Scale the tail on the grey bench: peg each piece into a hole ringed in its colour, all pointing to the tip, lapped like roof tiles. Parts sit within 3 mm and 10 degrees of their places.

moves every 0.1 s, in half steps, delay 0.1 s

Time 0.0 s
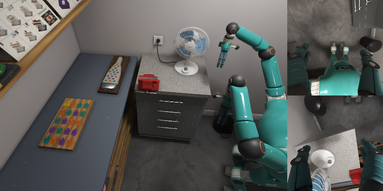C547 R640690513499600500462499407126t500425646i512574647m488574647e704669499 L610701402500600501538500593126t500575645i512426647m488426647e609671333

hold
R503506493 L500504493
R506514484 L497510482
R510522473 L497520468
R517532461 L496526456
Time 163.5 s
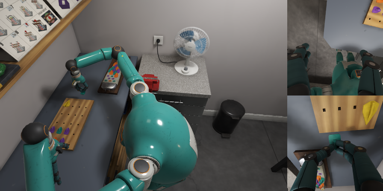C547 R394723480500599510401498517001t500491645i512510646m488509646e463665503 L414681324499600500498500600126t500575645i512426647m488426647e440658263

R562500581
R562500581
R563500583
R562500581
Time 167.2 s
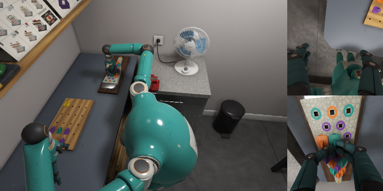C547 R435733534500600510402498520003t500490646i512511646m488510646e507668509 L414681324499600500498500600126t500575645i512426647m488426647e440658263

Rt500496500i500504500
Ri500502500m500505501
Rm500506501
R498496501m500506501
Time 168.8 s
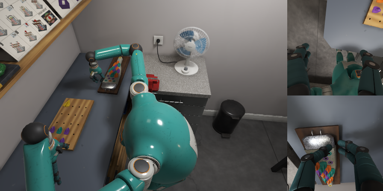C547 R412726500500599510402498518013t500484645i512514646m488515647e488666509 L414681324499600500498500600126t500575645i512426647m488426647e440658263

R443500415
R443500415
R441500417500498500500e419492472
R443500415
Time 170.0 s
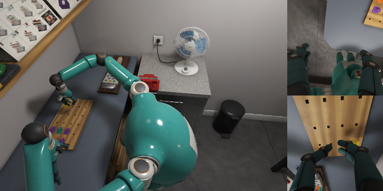C547 R374726444501599511401499517013t500484645i512514646m488515647e436664483 L414681324499600500498500600126t500575645i512426647m488426647e440658263

R441500417
R441502417498498501500
R443502415
R446506420501498502500e462508404
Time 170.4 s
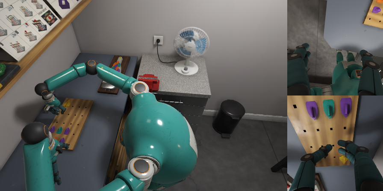C547 R360726422501600510401499516013t500484645i512514646m488515647e420667460 L414681324499600500498500600126t500575645i512426647m488426647e440658263

R452514429
R463522443
R474532462
R483530480
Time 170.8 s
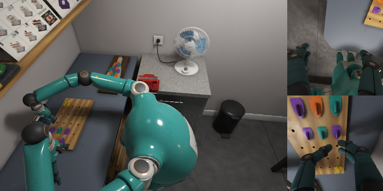C547 R352730410501599510401499515013t500484645i512514646m488515647e415670445 L414681324499600500498500600126t500575645i512426647m488426647e440658263

R494522492
R498512497
R499504498500498500500
hold
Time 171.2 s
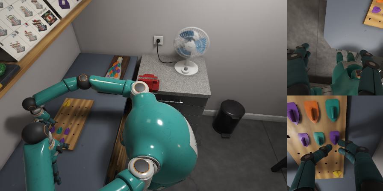C547 R350734408500599510401499515013t500484645i512514646m488515647e414674440 L414681324499600500498500600126t500575645i512426647m488426647e440658263

hold
R501500502
hold
hold
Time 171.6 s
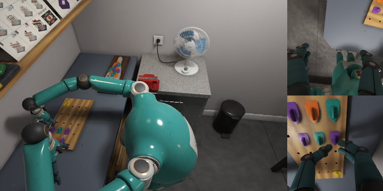C547 R351734408500599510401499515013t500484645i512514646m488515647e414674441 L414681324499600500498500600126t500575645i512426647m488426647e440658263

hold
R500512500
R502522499
R502528499500502500500
R501526502
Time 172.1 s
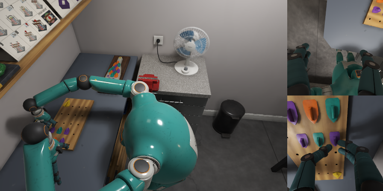C547 R351737408501599510401499515013t500484645i512514646m488515647e414676441 L414681324499600500498500600126t500575645i512426647m488426647e440658263

R500520500
R500512500
R500506500
hold
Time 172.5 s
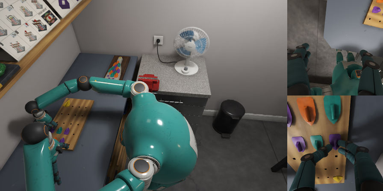C547 R351741408500599510401499515013t500484645i512514646m488515647e414677441 L414681324499600500498500600126t500575645i512426647m488426647e440658263

Rt500504500i500496500m500496500
Rt500505500m500495500
Rt500505500i500495500m500495500
Rt500505500i500495500m500495500
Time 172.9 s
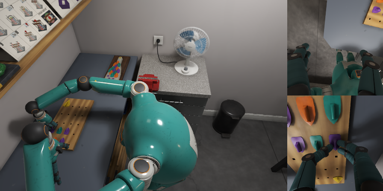C547 R351741408500599510401499515008t500487645i512512646m488513647e414677441 L414681324499600500498500600126t500575645i512426647m488426647e440658263

Rt500499500i500500501m500495500
Rt500498500i500501500m500495500
Rt500503499i500497499m500498499
Rt500508498i500495498m500497498
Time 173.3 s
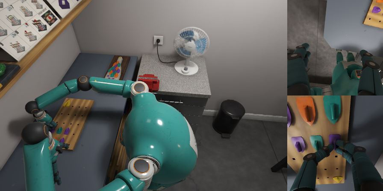C547 R351741408500599510401499515004t500488646i512511647m488507647e414677441 L414681324499600500498500600126t500575645i512426647m488426647e440658263

hold
Rt500506498i500495498m500496498
Rm500495498
hold
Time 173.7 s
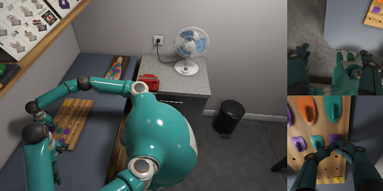C547 R351741408500599510401499515001t500491646i512510647m488508647e414677441 L414681324499600500498500600126t500575645i512426647m488426647e440658263

hold
R500492500
R500482500
R501466502
R503452508
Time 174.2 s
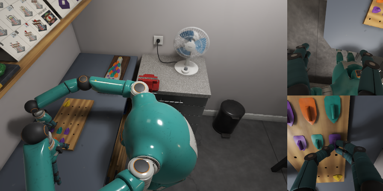C547 R351737408500599510401499515001t500491646i512510647m488508647e414676442 L414681324499600500498500600126t500575645i512426647m488426647e440658263

R514442524e511462529
R526442543e521454554
R539452566
R548468581
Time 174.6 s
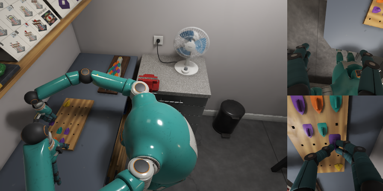C547 R355726415500599510401498515001t500491646i512510647m488508647e416669448 L414681324499600500498500600126t500575645i512426647m488426647e440658263

R551484586
R552492588
R553496590
R555498589e560492582
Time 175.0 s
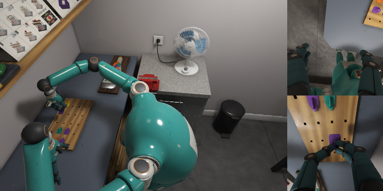C547 R368722437500599511401498515001t500491646i512510647m488508647e429664474 L414681324499600500498500600126t500575645i512426647m488426647e440658263

R554500587e561492572
R552500588e564494567
R552500588e567500563
R553500590e570498558
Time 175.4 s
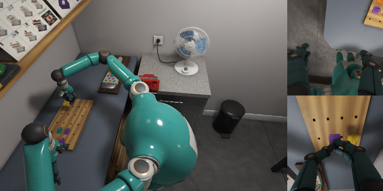C547 R380723457500599510401498515001t500491646i512510647m488508647e443663490 L414681324499600500498500600126t500575645i512426647m488426647e440658263

R553500590
R552500588
R552502588
R552500588
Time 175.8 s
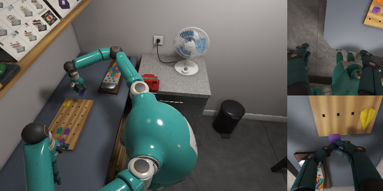C547 R390723474500599510401498515001t500491646i512510647m488508647e456664499 L414681324499600500498500600126t500575645i512426647m488426647e440658263

R552500588
R553500590
R553500590
R552500588
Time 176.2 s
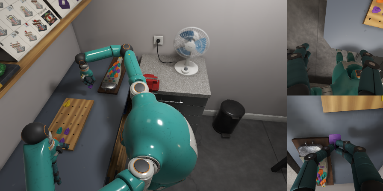C547 R403723497500599510401498515001t500491646i512510647m488508647e476665507 L414681324499600500498500600126t500575645i512426647m488426647e440658263

R552500588
R552500588
R553500590
R552500588e549510504
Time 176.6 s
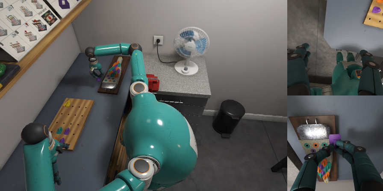C547 R415723517500599510401498515001t500491646i512510647m488508647e490666509 L414681324499600500498500600126t500575645i512426647m488426647e440658263

R549502580
R542506571
R533510557
R524514542
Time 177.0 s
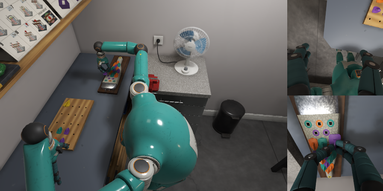C547 R424724531500599510401498515001t500491646i512510647m488508647e496667509 L414681324499600500498500600126t500575645i512426647m488426647e440658263

R514514524
R507512510
R502508503
hold
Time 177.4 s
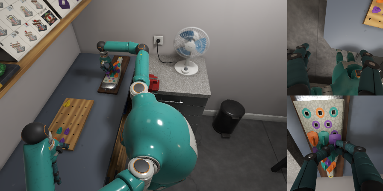C547 R427727536500599510401498515001t500491646i512510647m488508647e499667509 L414681324499600500498500600126t500575645i512426647m488426647e440658263

hold
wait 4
R500506500500498500500
R499514498m500496498
R499520498
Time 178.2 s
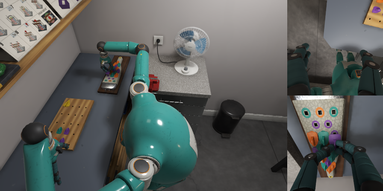C547 R427727536500599511401498515001t500491646i512510647m488508647e499667509 L414681324499600500498500600126t500575645i512426647m488426647e440658263

R500520500
R500516500
R500514500
R500512500
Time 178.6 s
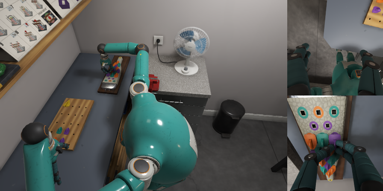C547 R427732536500599511401498515001t500491646i512510647m488508646e498667509 L414681324499600500498500600126t500575645i512426647m488426647e440658263

R500508500
hold
hold
hold
R500502500t500503499i500497499m500498499
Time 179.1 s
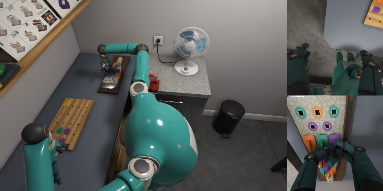C547 R427733536500599511401498515001t500491645i512509647m488508646e498667509 L414681324499600500498500600126t500575645i512426647m488426647e440658263

R500500500t500500501i500500501m500499500
Rt500498500i500502500m500501500
Rt500497500i500503500m500503500
Rt500496499i500504499m500504499
Rt500495500i500504500m500505500
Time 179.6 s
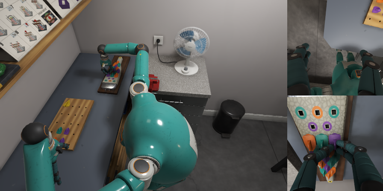C547 R427733536500599511401498515006t500488646i512512647m488511646e498667509 L414681324499600500498500600126t500575645i512426647m488426647e440658263

hold
R500498500
R500490500
R499480498
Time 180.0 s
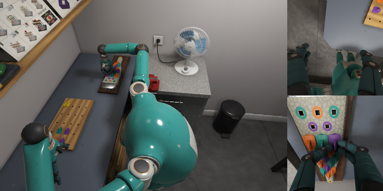C547 R427732536500599511401498515013t500484646i512515647m488514647e498667509 L414681324499600500498500600126t500575645i512426647m488426647e440658263

R493476483
R486476463
R477480440
R472488422e484504502
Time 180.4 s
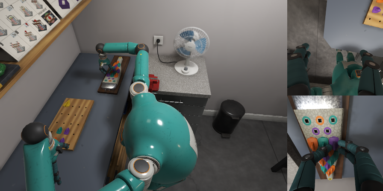C547 R424727528499599511401498515013t500484646i512515647m488514647e497667509 L414681324499600500498500600126t500575645i512426647m488426647e440658263

R467494408e475506503
R463498402
R463500402
R463502399
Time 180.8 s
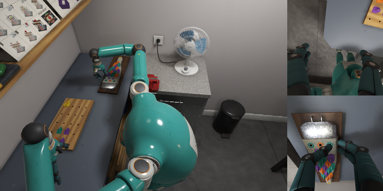C547 R417726510500599511401498515013t500484646i512515647m488514647e493667510 L414681324499600500498500600126t500575645i512426647m488426647e440658263

R463498399
R464500400
R464500400
R463500399
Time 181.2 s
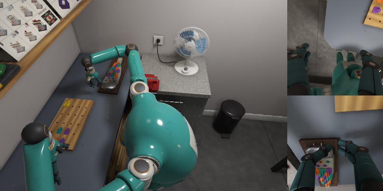C547 R408726484500599511401498515013t500484646i512515647m488514647e476665507 L414681324499600500498500600126t500575645i512426647m488426647e440658263

R463500399
R464500400
R464500400e423488464
R464500400e423486456
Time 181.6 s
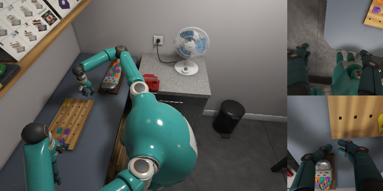C547 R401726465500599511401499515013t500484646i512515647m488514647e463665503 L414681324499600500498500600126t500575645i512426647m488426647e440658263

R464500400e421492450
R464500400e422496445
R463500402e426496440
R463500399e430498435
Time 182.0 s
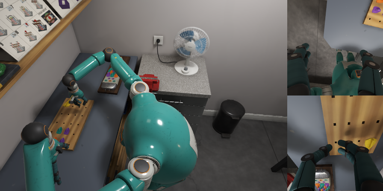C547 R392726440501599511401499515013t500484646i512515647m488514647e442662488 L414681324499600500498500600126t500575645i512426647m488426647e440658263

R463500399e435494428
R464500400
R464500400
R464502400
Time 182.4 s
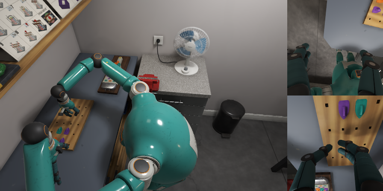C547 R385726420501599511401499515013t500484646i512515647m488514647e431662475 L414681324499600500498500600126t500575645i512426647m488426647e440658263

R463502402
R463502402
R467510408e469506411
R472518422
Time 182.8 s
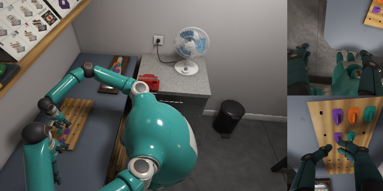C547 R377726398501599511401499515013t500484646i512515647m488514647e420664455 L414681324499600500498500600126t500575645i512426647m488426647e440658263

R480526443
R487532465498502501500
R493526483
R498518494
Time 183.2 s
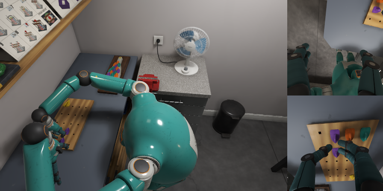C547 R373733386501599510401499516013t500484646i512515647m488514647e415668441 L414681324499600500498500600126t500575645i512426647m488426647e440658263

R499508498
hold
hold
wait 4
R501512502500498500500
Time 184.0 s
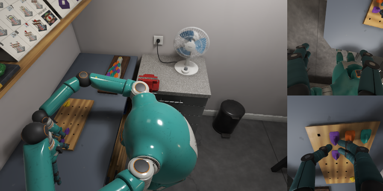C547 R373734386500599510401499516013t500484646i512515647m488514647e415669441 L414681324499600500498500600126t500575645i512426647m488426647e440658263

R504524502
R503528500
R500526500
R500520500
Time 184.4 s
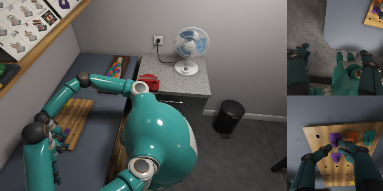C547 R373739386500599510401499515013t500484646i512515647m488514647e415672441 L414681324499600500498500600126t500575645i512426647m488426647e440658263

R500514500
hold
hold
Rt500505500i500495500m500496500
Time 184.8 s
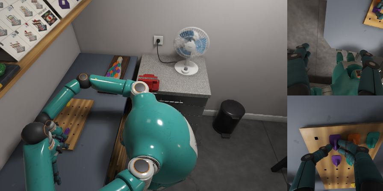C547 R373741386500599510401499515013t500484646i512515647m488514647e414673441 L414681324499600500498500600126t500575645i512426647m488426647e440658263

Rt500506500m500495500
Rt500506500i500494500m500495500
Rt500501500i500494500m500495500
Rt500502499i500498499m500499500
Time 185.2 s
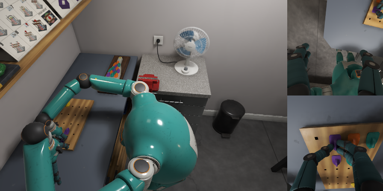C547 R373741386500599510401499515006t500487647i512511648m488510647e414672441 L414681324499600500498500600126t500575645i512426647m488426647e440658263

Rt500506497i500496498m500498498
Rt500507497i500496498m500497498
hold
Ri500495498
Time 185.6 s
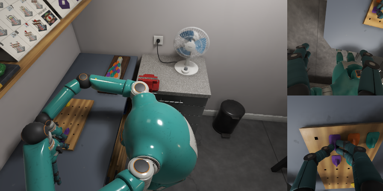C547 R373741386500599510401499515002t500490645i512510647m488509646e414673441 L414681324499600500498500600126t500575645i512426647m488426647e440658263

Rm500497499
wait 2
R500492500
R500480500
R502464503
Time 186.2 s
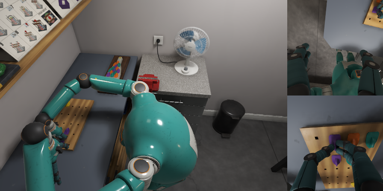C547 R373740386500599510401499515001t500491645i512510647m488509646e414672441 L414681324499600500498500600126t500575645i512426647m488426647e440658263

R504452509e509468509
R512444528
R523442550
R533452572
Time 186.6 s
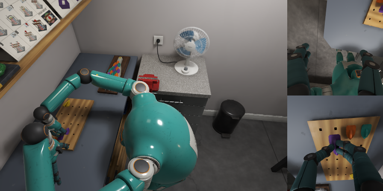C547 R375729391500599510401499515001t500491645i512509647m488509646e416666445 L414681324499600500498500600126t500575645i512426647m488426647e440658263

R541468589
R543484597
R545494598e551486594
R546498597
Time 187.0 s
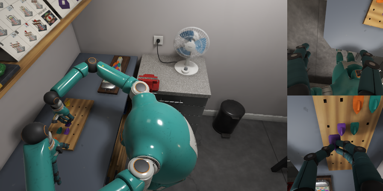C547 R384723410500599510401498515001t500491645i512509647m488509646e424662464 L414681324499600500498500600126t500575645i512426647m488426647e440658263

R545498595
R546500597
R546500597
R543500597
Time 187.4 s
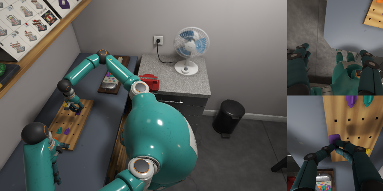C547 R396723435500599510401498515001t500491645i512509647m488509646e442661488 L414681324499600500498500600126t500575645i512426647m488426647e440658263

R543500597
R545500595
R546500597
R545500598
